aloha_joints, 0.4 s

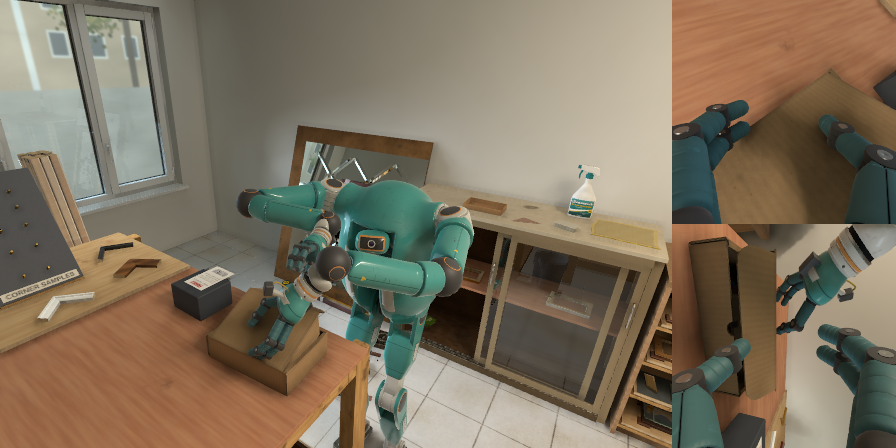R joints 95 44 -72 126 19 -85 90, 519 23 147, 93 28 -25, 23 9 97, 66, tips 0 -42 146, 12 41 147, -12 41 147. L joints 87 38 -46 60 82 -66 94, 694 60 96, 47 -51 -72, -58 -79 18, 68, tips 0 43 146, 12 -42 147, -12 -42 147. Torso joints 484. Base. Camera 1150 588 637, -75 -54 -38, -59 81 2
[1.525, 0.659, -0.794, 1.053, 1.438, -1.154, 1.635, 0.54, 0.000, 0.043, 0.146, 0.012, -0.042, 0.147, -0.012, -0.042, 0.147, 1.657, 0.761, -1.259, 2.194, 0.326, -1.483, 1.562, 0.52, 0.000, -0.042, 0.146, 0.012, 0.041, 0.147, -0.012, 0.041, 0.147, 0.484, 0.000, 0.000, 0.000]

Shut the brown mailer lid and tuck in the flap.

[1.539, 0.638, -0.795, 1.002, 1.455, -1.180, 1.618, 0.55, 0.000, 0.044, 0.146, 0.012, -0.043, 0.147, -0.012, -0.043, 0.147, 1.649, 0.761, -1.260, 2.187, 0.327, -1.474, 1.561, 0.52, 0.000, -0.042, 0.146, 0.012, 0.041, 0.147, -0.012, 0.041, 0.147, 0.484, 0.000, 0.000, 0.000]
